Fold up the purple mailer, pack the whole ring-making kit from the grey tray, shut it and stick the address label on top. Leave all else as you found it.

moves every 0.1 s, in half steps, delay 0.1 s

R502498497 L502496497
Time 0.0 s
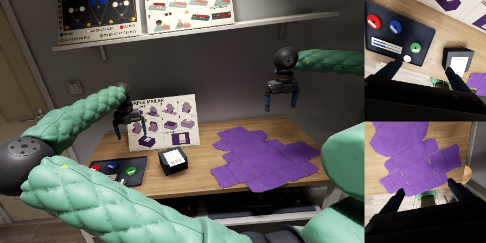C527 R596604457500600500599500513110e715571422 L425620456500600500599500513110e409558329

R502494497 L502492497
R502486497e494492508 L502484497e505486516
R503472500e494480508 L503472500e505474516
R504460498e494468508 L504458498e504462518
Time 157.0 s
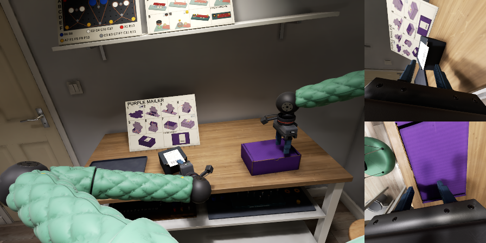C527 R593639439500600500494500600060e690538370 L478648428467526591509597476046e385585346

R534460605e468520529
R527474578e471516526
R513486532
hold
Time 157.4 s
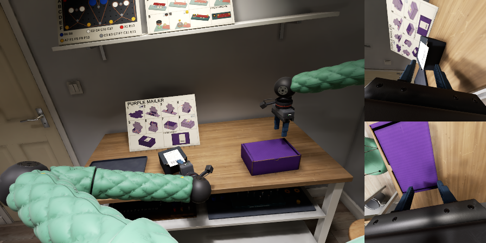C527 R598633457500600499494501600060e686540372 L478649429468526591509597476046e385584346

hold
hold
hold
hold
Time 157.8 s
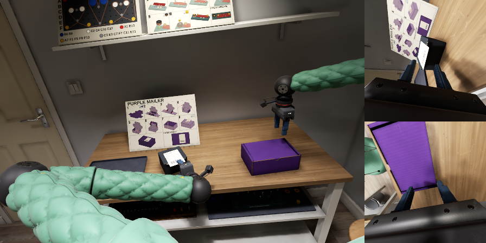C527 R598633456500600500494500600060e686540372 L478648428468526591509597476046e385584346

L502500501
hold
hold
L500496503
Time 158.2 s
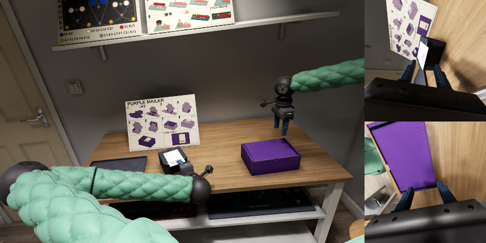C527 R598633457500600500494500600060e686540372 L478649429467526591509597476046e385585347

L491500528
L482504554
L480504557
L486500542
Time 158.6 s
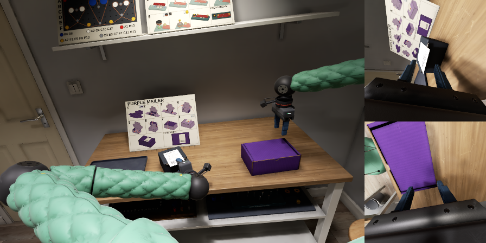C527 R598633456500600500494500600060e686540372 L475650437467526591509597476046e385585347

L496496519
hold
L502496497
hold
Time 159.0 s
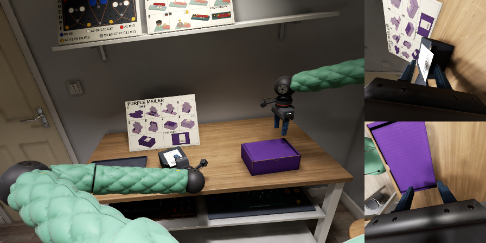C527 R598633456500600500494500600060e687539372 L474650441467526591509597476046e385585347

hold
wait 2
L501496496
hold
L502496497
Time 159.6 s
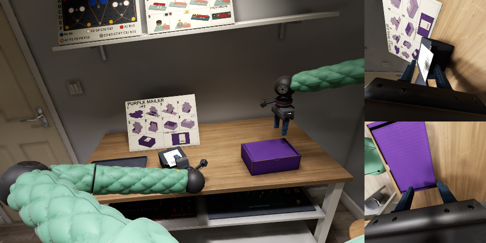C527 R598633457500600500494500600060e686540372 L474650441467526591509597476046e385585346

hold
hold
R501498498500500500460 L501496498500500500460
R501496498500500500460 L501496498500500500460
R502496497500500500460 L501496498500500500460
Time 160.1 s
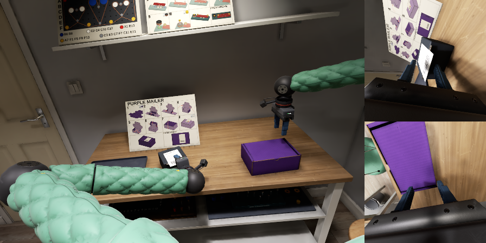C527 R598633457500600500494500600039e686540372 L474650441468526591509597476027e385585347

R502496497500500500462 L502496497500500500473
hold
hold
hold
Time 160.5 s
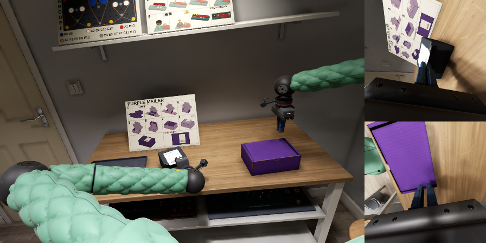C527 R598633457500600500494500600000e686540372 L474650440468526591509597476002e385585347

hold
L501488498
Re490512510 L502476497e504488505
L504450488e497482498
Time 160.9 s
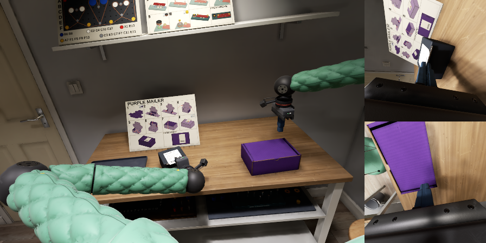C527 R598633457500600500494500600000e686540372 L474649441467526591509597476000e385584346

Re489512512 L510428477e493478490
L522420471e498474499
L543424472500502500500
L575446484500506500500
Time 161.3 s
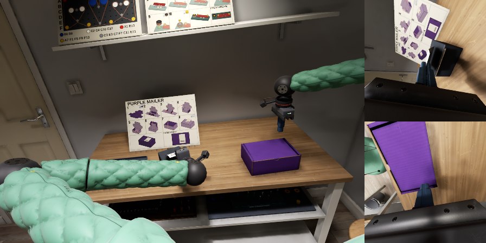C527 R598632456500600500494500600000e686539372 L478633436468526591509597476000e384578345

L610472493499508502500e568486593
L632490501499508502500e594490618
L639494502499508502500e604498618
L637496500498510499500e605502606
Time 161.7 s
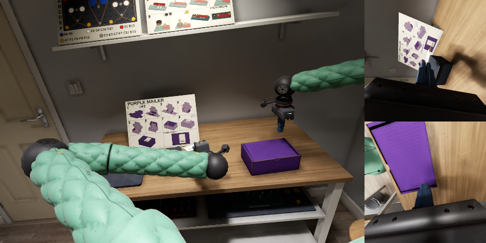C527 R599633457500600500494500600000e686540372 L500630436473527592507596474000e395576360

R499496494 L638496499498510499500e613500602
L636494499498510499500e613502592
L640496500498510499500e620506587
L637498500498510499500e618512576
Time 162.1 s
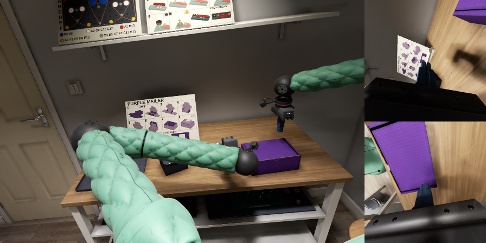C527 R598633456500600500494500600000e686539372 L532630436480528594506596472000e424576385

L637498500499510502500e618512569
L639496502499512502500e624512561
L637496500498512499500e619514552
L636498499498510499500e621514546
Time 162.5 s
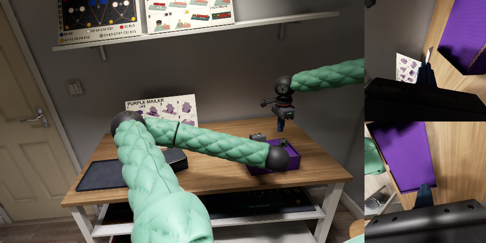C527 R599633457500600500494500600000e686539372 L561630438487530595504596471000e449577399

L636498499498510499500e621518538
L618510499498510499500e608522529
Re489514512 L584534498e578532519
R481504498 L550546497500504500500
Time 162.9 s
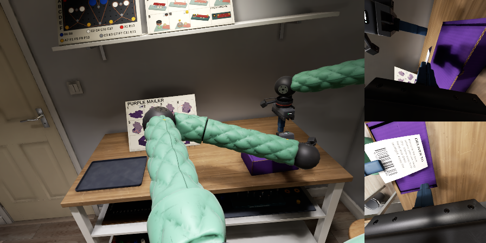C527 R599632457500600500494500600000e686538372 L586633438493531595502595469000e471580405

R452524494 L518548493
R438534496500498500500 L499534494
R446550495e454534538 L494536491
R468554496 L497528490
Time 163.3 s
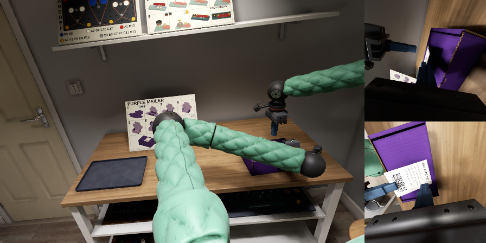C527 R590639456500600500494500600000e681542376 L588642437493531595502595469000e474586406

R488548496
R498540496
R500526497 L501498498
R498512499
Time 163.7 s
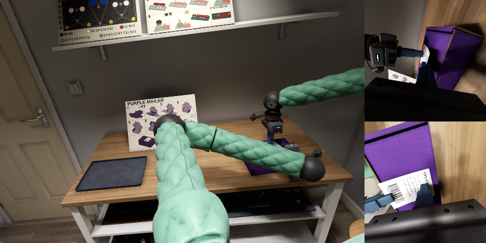C527 R588649456500600500494500600000e678547379 L588645436494531595502595469000e475588406

hold
hold
R497506498 L497498498500500500516
hold
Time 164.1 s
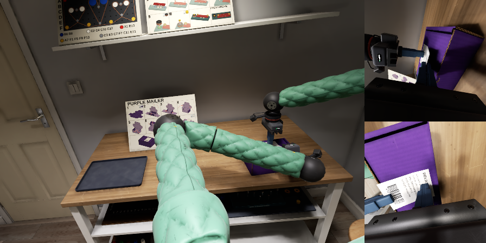C527 R588649456500600500494500600000e678547379 L588645436494531595502595469000e475588406

hold
hold
L499490482
L499482454e509498502
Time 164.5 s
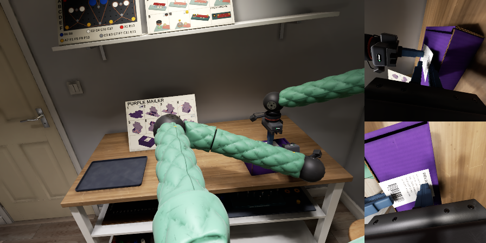C527 R588649456500600500494500600000e678547379 L588644436494531595502595469016e475588406

R497502498 L480472443497500500500e488490499
R497492498e490506507 L448468453491500498500e446486492
R497486488e490504507 L412464471487500498500e401480478
R498482469e505496496 L390462483484500498500e375474466
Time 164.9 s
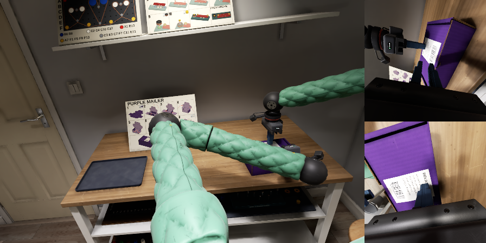C527 R587648455500600500494500600000e678546379 L579639426494536593503593464016e465584404

R502488454e507502498 L378460486481500498500e361472456
R503494450e515502494 L380460487480500500500e358472443
R503510460 L378460489480500500500e355472434
R502520481 L383466490481500498500e361472426
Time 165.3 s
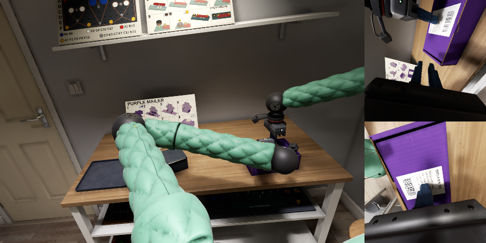C527 R588648446500600500494500600000e682544376 L554631424495549587503587452016e436578393

R501520496 L409472492486498499500e398482439
L452484497
R501502498 L493496500
R504494498
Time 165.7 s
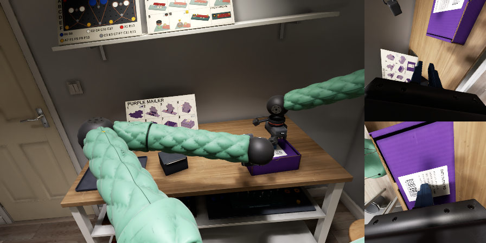C527 R588649446500600500494500600000e682545376 L541628423495554584504584446016e422575384

R504486488
R503480470
R501486456
R502498451e505498496
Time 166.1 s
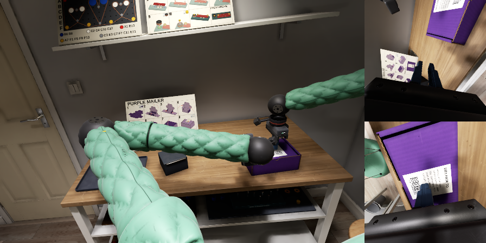C527 R588647441500600500493500600000e685543374 L542628423494554584504584446016e422575384

R503510462
R504518481
R502518494
R501510498
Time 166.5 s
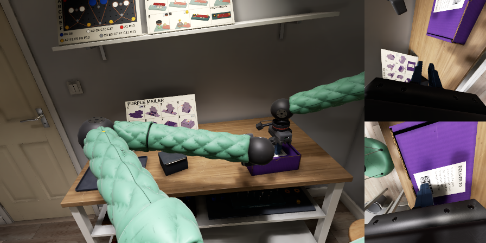C527 R588650436500600500494500600000e686543373 L542628423494554584504584446016e422575384

R501508498
hold
hold
R503476500500500500540 L501498498500500500540
R507444500500500500540e500484493 L502498497500500500540
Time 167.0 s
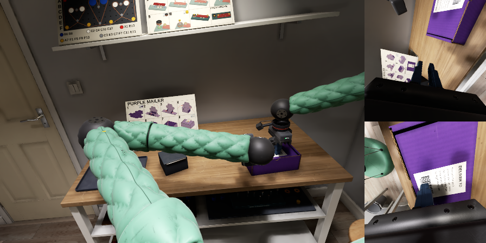C527 R589649437500600500494500600004e686542373 L542628423495554584504584446024e422575384

R524424501500500500540e513474482 L502496497500500500540
R544426498500500500540e526480475 L502494494500500500540
R570436503500500500540e542490467 L501494496500500500526
R592444507500500500525e553498460
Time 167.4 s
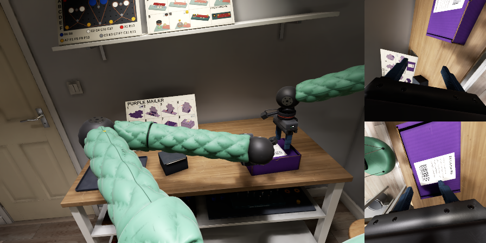C527 R595636437500600500494500600076e690537368 L542628423495554584504584446090e422574384

R604448511e558502456
R604448511e554504458
R604448511e550504457
R596452509e540504463
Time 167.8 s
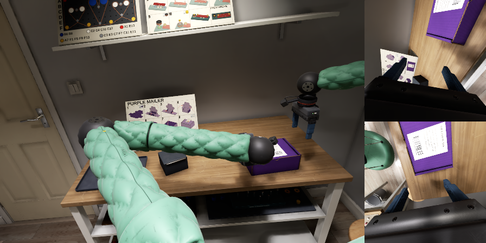C527 R619624440500600500493500600090e706535354 L542628423495554584504584446090e422575384

R559468504
R520484500
hold
hold
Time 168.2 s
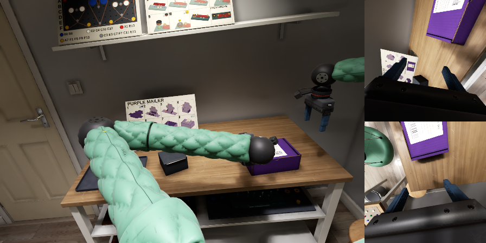C527 R627620441500600500493500600090e710535350 L542628423494554584504584446090e422575384

L500498497
R500498497
R498496496
L498496496
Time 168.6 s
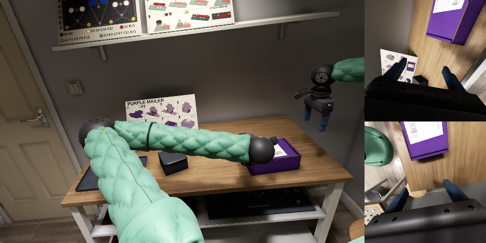C527 R626620441500600500494500600090e710534350 L542628423495554584504584446090e422575384

hold
hold
hold
hold
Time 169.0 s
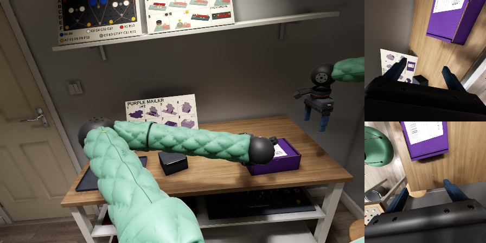C527 R626620441500600500494500600090e710534350 L542628423495554584504584446090e422575384

hold
hold
hold
hold
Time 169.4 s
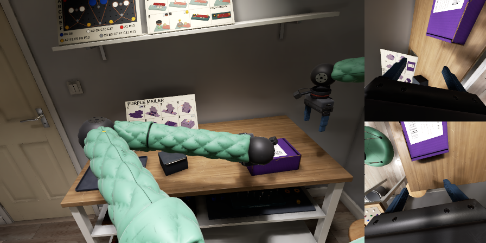C527 R626620441500600500494500600090e710534350 L542628423495554584504584446090e422575384

hold
hold
hold
hold
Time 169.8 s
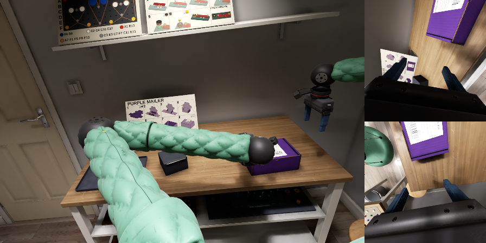C527 R626620441500600500494500600090e710534350 L542628423495554584504584446090e422575384

done
